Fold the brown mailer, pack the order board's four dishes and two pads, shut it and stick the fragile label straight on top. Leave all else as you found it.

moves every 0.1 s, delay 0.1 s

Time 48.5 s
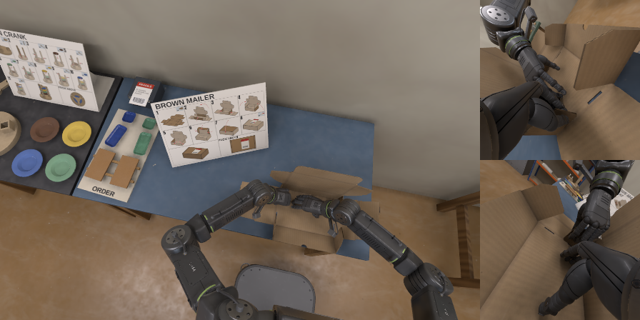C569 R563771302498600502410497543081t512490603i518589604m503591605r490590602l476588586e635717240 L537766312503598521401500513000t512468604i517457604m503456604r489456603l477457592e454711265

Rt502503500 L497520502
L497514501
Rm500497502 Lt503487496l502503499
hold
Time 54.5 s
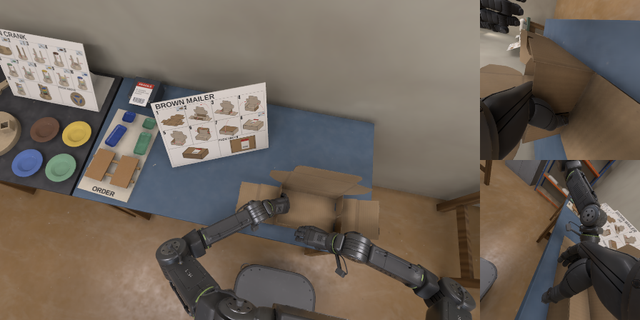C569 R560748271496600502408496539057t513503606i518572605m503572605r490574603l477577591e646715230 L537770311505583555401497514000t510469605i517458604m503457604r489457603l476458592e450715255

R580476502503505507500t500504499i500501500m500499500r500497500l500496500
R580477503503505507500t500502500i500496500m500497500l500498500
R581481506504505509500t500501500i500498500
R582486510505505510500t500502500i500499500m500499500
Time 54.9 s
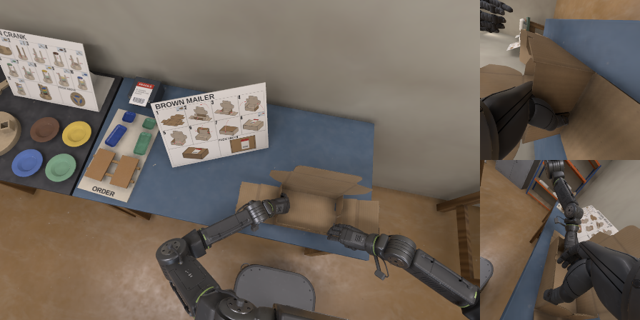C569 R585741272488599506411486543051t513507605i518570606m503570605r490570603l477571592e665698214 L537770311505583555401497513000t510469605i517458604m503457604r489457603l476458592e450715255

R583491516507505513500t500507500i500498500m500499500
R583496521509506514500t499500500i500499500
R583500523510506516500t500504500i500497500m500498500
R582506524511506516500t500499500i500501500m500501500
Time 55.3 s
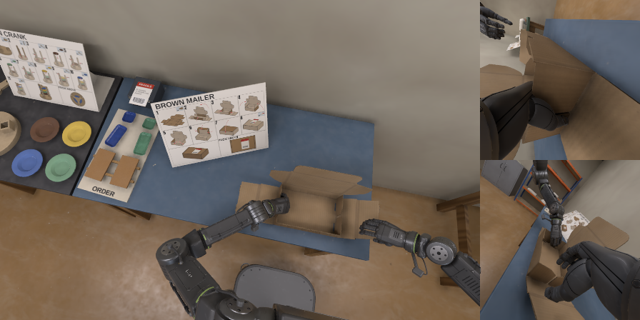C569 R611738277474596513416471545046t513510605i518568605m503568605r490569603l477571592e673682200 L537770311505583555401497513000t510469605i517458604m503457604r489457603l476458592e450715255

R579517521512505518500i500501500m500501500
R572526516513504519500m500501500
R550524509511503515500
R527515504e492524503
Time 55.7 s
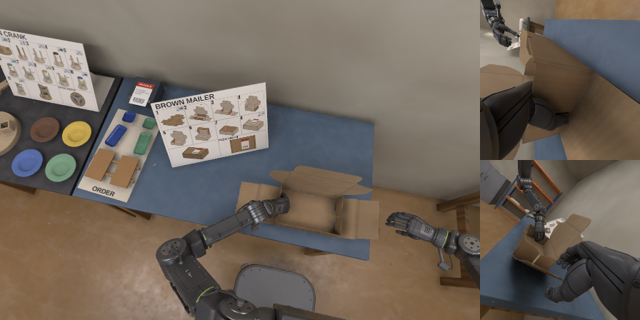C569 R635743284456586525426449544046t513510605i518568605m503569605r490569603l477571592e671686198 L537770311505583555401497513000t510469605i517459604m503457604r489457603l476458592e450715255

Re496512500
hold
hold
hold
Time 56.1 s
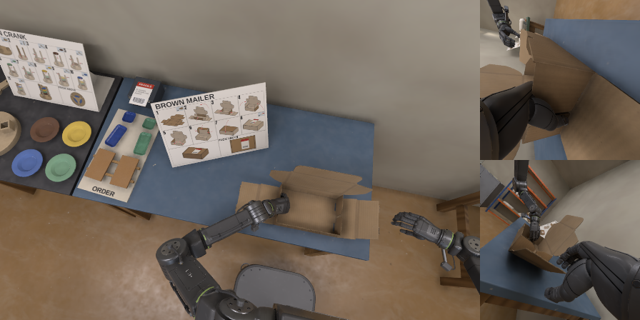C569 R639746285452583529429444543047t513510605i518568605m503569605r490569603l477571592e669692198 L537770311505583555401497513000t510469605i517459604m503457604r489457603l476458592e450715255

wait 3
R498499501
hold
hold
Lt503486495i500504499l501500500
hold
hold
R496506501500500501500
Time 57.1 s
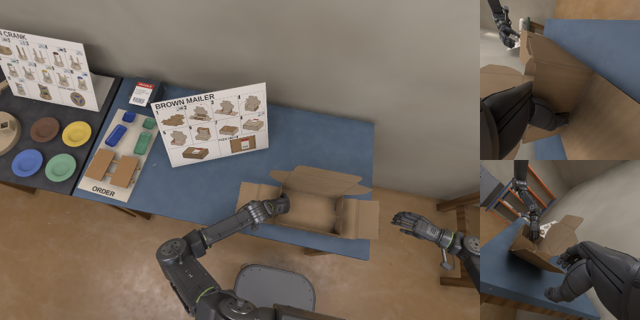C569 R639746285452583529429444543047t513510605i518568605m503569605r490569603l477571592e669692199 L537769311505583556401497513000t510469605i517459604m503457604r489457603l476458592e450715255

R493513502501500502500e491520502
R491518503502499503500e487528502 Ll499500500
R489520503502499503500e484531502
R490521503502500503500e483531503
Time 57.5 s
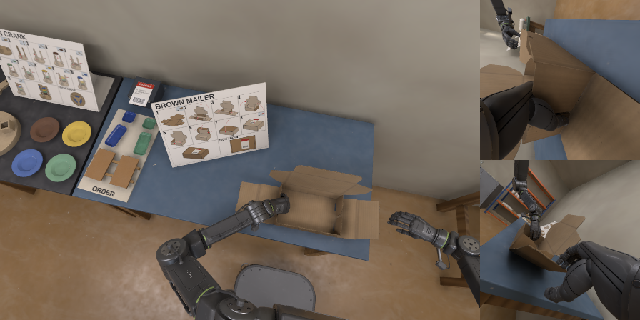C569 R637750286450581530431442542047t513510605i518568605m503569605r490569603l477571592e667697199 L537769311505583556401497513000t510470605i517459604m503457604r489457603l476458592e450715255

R489521503502500503500e482529503 Lt503485495l501501500
R490521503502500504500
R488519503502500503500t500501500r500499500l500499500
R481511505502499502500t500505500i500497500m500499500
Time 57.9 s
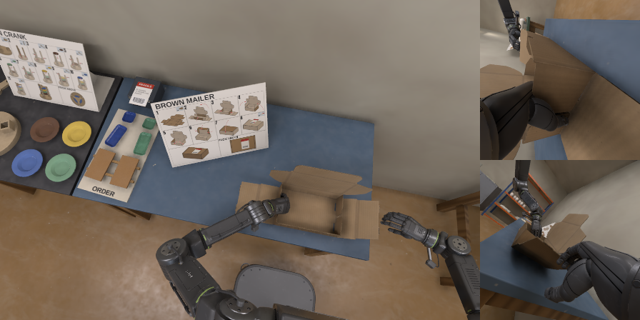C569 R634757287446578532433438540047t513510605i518568605m503569605r490569603l477571592e662706200 L537769311505583556401497513000t510469605i517459604m503457604r489457603l476458592e450715255

R473501506501498500500t500502500i500498500m500498500r500498500l500498500
R467493507500497500500t500505500i500497500
R464489507500497500500t500509499i500495500m500497500
R461488508502496505500t500506499i500497499
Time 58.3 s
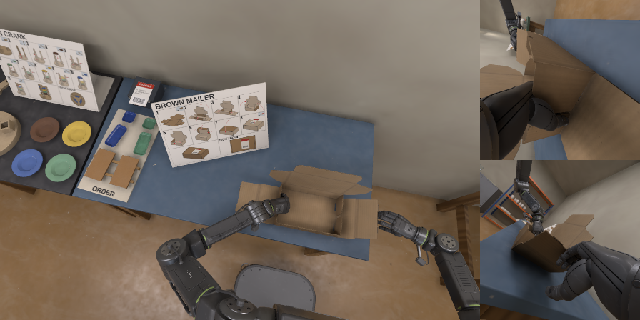C569 R626758289445577531433437538040t513514605i518566606m503567605r490568603l477569592e659710202 L537769311505583556401497513000t510470605i517459604m503457604r489457603l476458592e450715255

R458487508505495510500t500498500i500501500m500501500r500501500l500501500e489513508
R455487509507494514500t500492500i500505500m500503500l500502500e484519510
R453487509509494516500t500494500i500503500m500501500r500499500l499500500e480522513
R448490511509492517500t500493500i500505500m500505500r500503500l500503500
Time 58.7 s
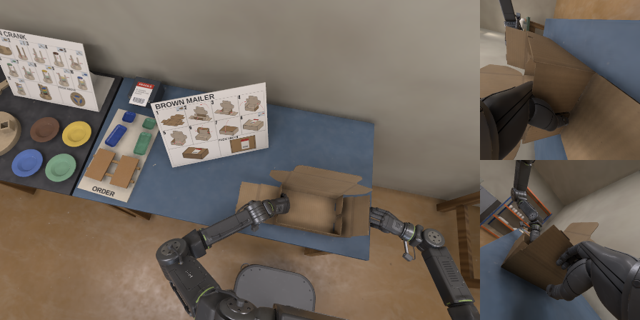C569 R612753291435569532438428531041t513514604i518566605m503567605r490568603l477570592e656713204 L537769311505583556401497513000t510470605i517459604m503457604r489457603l476458592e450715255

R444494512508491515500t500497500i500502500m500503500r500501500l500501500
R452499510502490504500t500495500i500506500m500505500r500505500l501502500 Ll499501500
R465503508497490491500t500498500m500501500r500502500l500501500
R477505505493491480500t500497500i500508500m500502500r500503500
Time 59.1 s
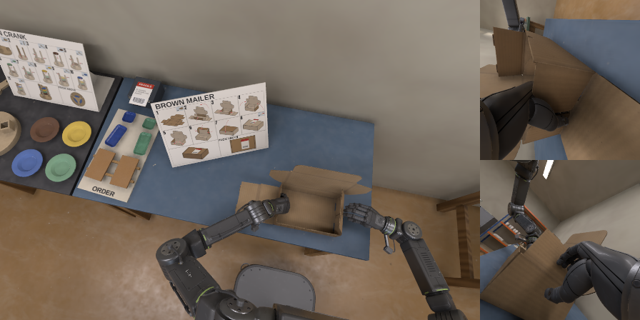C569 R596751294424559529445419521048t513509604i517567605m503571605r490571603l477572592e648721210 L537769311505583556401497513000t510470605i517459604m503457604r489458603l476458592e450715255

R483507504491492474500i501507500l500502500
R487508504491494472500
R489509503492494471500t500501500i500498500m500500501r500499500l500501500e516476523
R490512503492495471500t500501500i500497500l500499500e513477524
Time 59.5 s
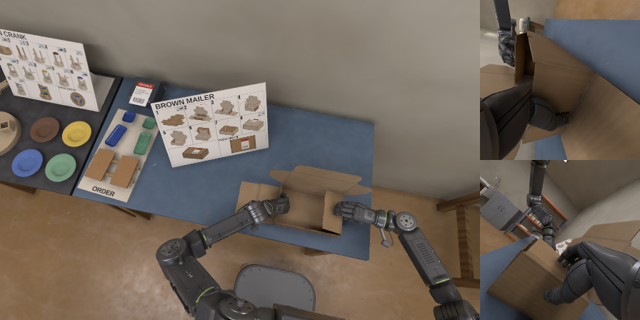C569 R591754295441579516424439521055t513507604i518575605m503572605r490573603l477574592e651717216 L537769311505583556401497513000t510470605i517459604m503457604r489458603l475459592e450715255

R491515502493496472500t500503500i500496500m500497500r500498500l500498500e509479525
R493517502493498473500t500504500i500498500m500499500r500495500l500495500
R495518501494499476500t500509500i500496501m500498500
R497516501495500479500i500497500
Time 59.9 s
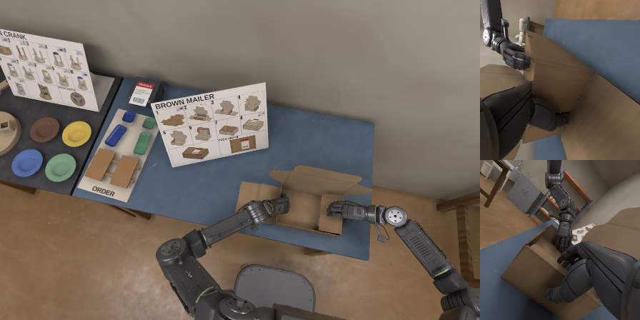C569 R589760296468594507408467521049t513510604i518571605m503572605r490569603l477570592e654710224 L537769311505583556401497513000t510470605i517459604m503457604r489458603l475458592e450715255

R499514501496500482500t500507500i500496500m500497500r500499500l499498500
R500511500497500485500t500505500i500495500m500496500r500499500l500497500
R501509500498500489500t500505500m500496500r500498499l500496500 Ll501500499
R502507500t500505500i500495500m500496500
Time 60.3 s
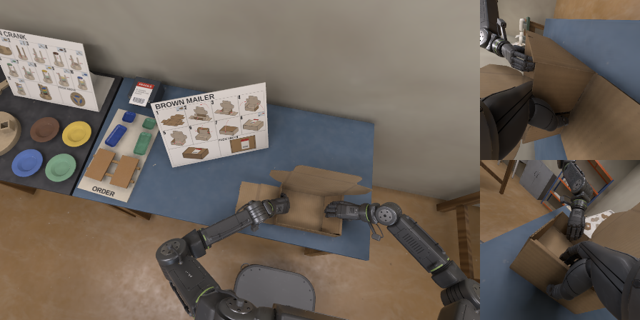C569 R590764296487599503403487522040t513516604i518568605m503569605r490568602l477567592e654707230 L537769311505583556401497513000t510470605i517459604m503457604r489458603l475458592e450715255

R503505499500500499500t500506499i500495499m500496499l500497500
R504504499t501506498i500494499m500495499l500497500
R504503499501500503500t501507498i500494499m500495499r500499500l500497500
R504502499t501507499i500494500
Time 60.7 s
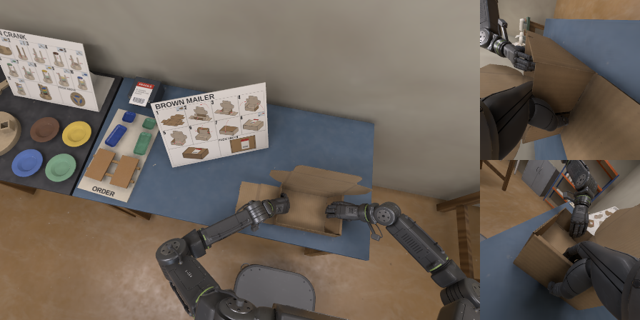C569 R591766296489599503403489522031t513521604i518564605m503565605r490566602l477563592e653707230 L537769311505583556401497513000t510470605i517459604m503457604r489458603l476458592e450715255

R504501499t500507499i499494499m500496499l500498500
R503500499500500499500t500507499i499493499m500496500r500499500
R503500499499500497500t500508499i500492499m500495500l500497500
R503500499499500496500t501508498i500491498m500494499r500499500
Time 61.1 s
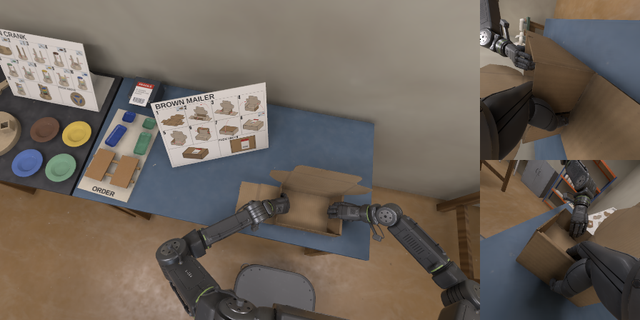C569 R592766295488599503403488522024t513526603i517561605m503562605r490565602l477561592e654707229 L537769311505583556401497513000t510470605i517459604m503457604r489458603l476458592e450715255

R503500499499500496500t501509497i500489498m501493498r500499500l500497500
R503500499500500502500t501510497i500488498m501492498r500498500l500499500
R504500498502500509500t501510497l500499500
R504501498503500515500t501511496i499487497m500492498r500498500
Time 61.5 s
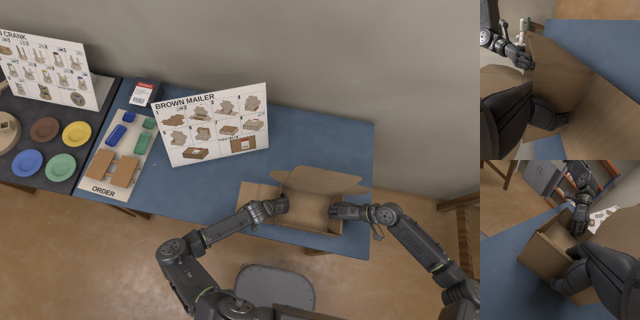C569 R592766295489599502403489522021t513528603i518560605m504561605r490564602l477559592e654707229 L537769311505583556401497513000t510469605i517459604m503457604r489457603l476458592e450715255

R505501499504500517500t501512496r500498500
R504500499504500514500t501513495i499486496m500491497
Rt501514495i500484496m500490497r500498500
Rt501515495m500489497r500497500
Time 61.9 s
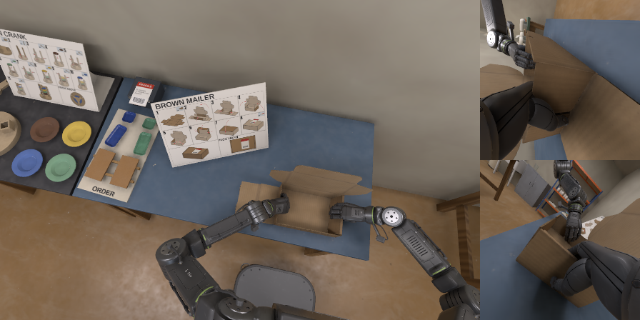C569 R593766295473596506406473521019t513529602i517560605m503561605r490562602l477561592e654710226 L537769311505583556401497513000t510469605i517459604m503457604r489457603l476458592e450715255

Ri500483495 Li500505498r500501500l499500500
Rt501517494i499483495r500497500
hold
Rt502519492i499482494m501489496r500496499l501497499
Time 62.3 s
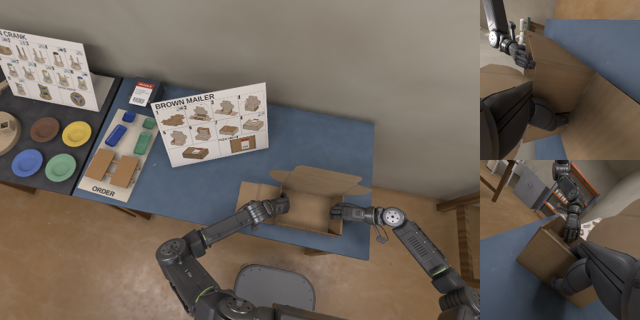C569 R593766295472596506407471521018t513529603i518559605m503560605r490561602l477561592e653710225 L537769311505583556401497513000t510469605i518459604m503457604r489457603l475458592e450715255

Rt502520492i499481494m501488496r500496499l501497499 Li499505498r501502499l501501500
Rt502521491r500496499l500497500
Rt502522490i500482494l500497500
Rt502524489i500482494m500490496l500497500
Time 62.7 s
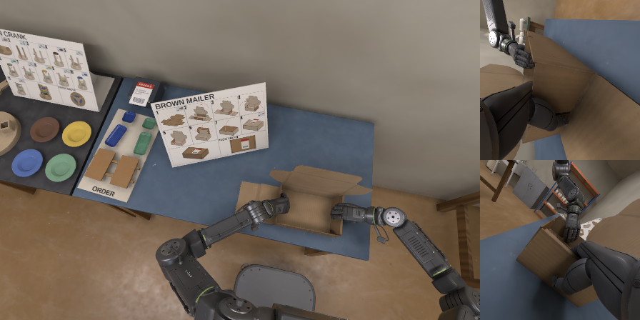C569 R593766295472596507407471521013t513531603i517555605m504556605r490558601l477559592e654710225 L537770311505583556401497513000t510469605i517459604m503457604r490457603l476458592e450715255

Rt503525488i500482493m500490496r500498500l500496500 L498506500
Rt503526487i499482493m500489496r500497500
Rt503527486i499481493m500489496
Rt503528485i499481492m500489496r500497499l501496499
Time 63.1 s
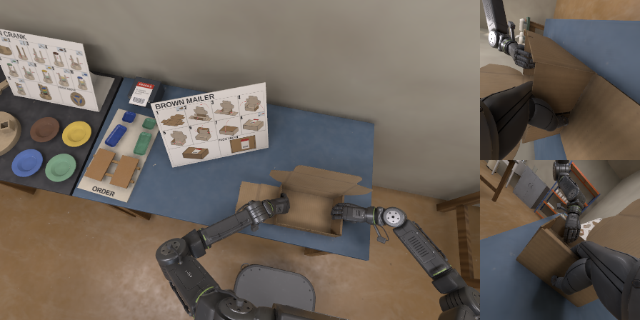C569 R593766295472596507406471521011t513531603i518554605m503555605r490557602l477558592e654710225 L537770311505583556401497513000t510469605i517459604m503457604r490457603l476458592e450715255

Rt503529484i499481492r500497499
Rt504530483r500497499
hold
hold
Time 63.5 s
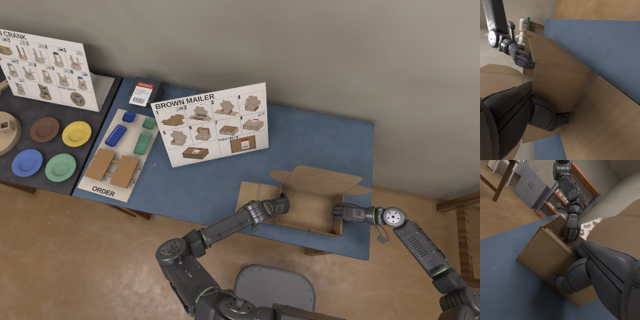C569 R593766295472596507406471520009t513532603i519552604m503553604r490555601l478557591e654710225 L537770311505583556401497513000t510469605i517459604m503457604r490457603l476458592e450715255

R499500500499501501500
hold
hold
hold
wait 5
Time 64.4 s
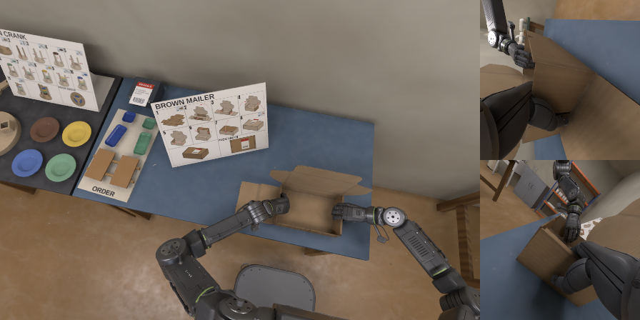C569 R593766295472596507406472521007t513532603i519551604m503552604r490554601l478556591e654710225 L537770311505583556401497513000t510469605i517459604m503457604r490457603l476458592e450715255

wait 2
Rt503530483r500498500l499497500
hold
R499502500499501500500t502525487i498486494m501494497l499498500
R498505500499501497500t501521491i498489496m501495498r500499500 Lt505486495r500501500
R497508501498501494500t501518493i499491497m500496499
R497511501498501493500t501515494i500492497m500497499
R497512501498501493500t500514495i500493498
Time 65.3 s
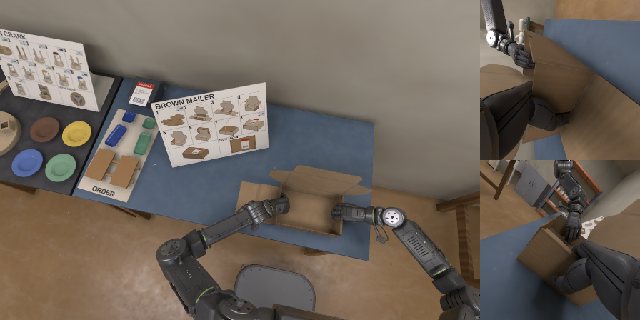C569 R593766295476597506406475521008t513531603i517551604m504552604r490554601l477556591e654710225 L537770311505583556401497513000t510470605i517459604m503457604r490457603l476458592e450715255

Rt502515494m500497499l500500501
Rt502514495i500493498m500497499
Rt502514495i500494498
Rt502513495m500498499
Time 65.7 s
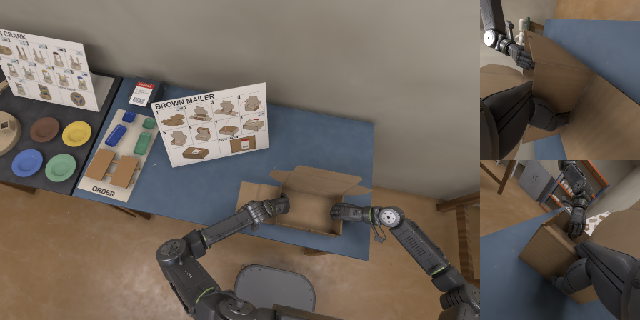C569 R593768295482598506404481522008t513531603i517552604m503552604r490554601l477557592e654709227 L537770311505583556401497513000t511470605i517459604m503457604r490457603l476458592e450715255

hold
Rt502517493i499492497m500497499l500498500
Rt504528485i499486494m500493497r500497500
Rt505532481i499483493m500492497r500497499l501497499
Rt505533481m501491497r500496499
Ri500483493m501492497
R498506500l500499500
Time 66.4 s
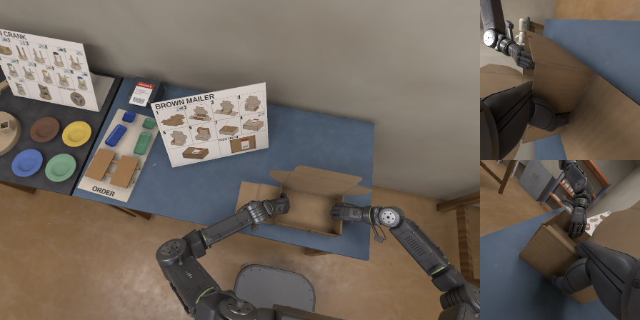C569 R593768295482598506404482521005t513532602i516549604m503550604r490552601l477555591e654709227 L537770311505583556401497513000t511470605i517459604m503457604r490457603l476458592e450715255

Rt505531481i500486494r500498500
hold
Rr500497499
hold
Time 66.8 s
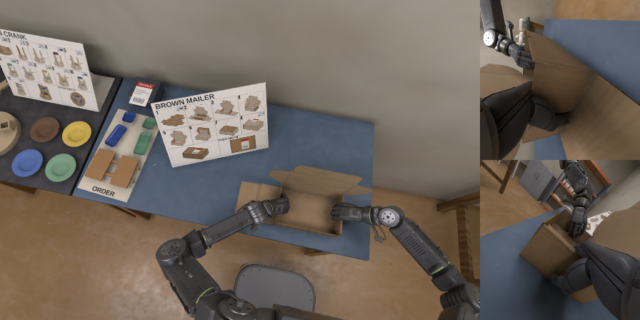C569 R593768295483598505404482521004t513533602i517549604m504550604r489551601l477556591e654709227 L537770311505583556401497513000t511470605i517459604m503457604r490457603l476458592e450715255

Lt503486495r500502499
R497507500498501500500t503526486i500488495m500495498
R496510500497501496500t503523488i500491496m500496498r501498500
R496511500497501495500t502520491i501492497m500497499
R497511500t502518492m500498499r500499500
R497509500t501509497i500496499m500499500l500500501
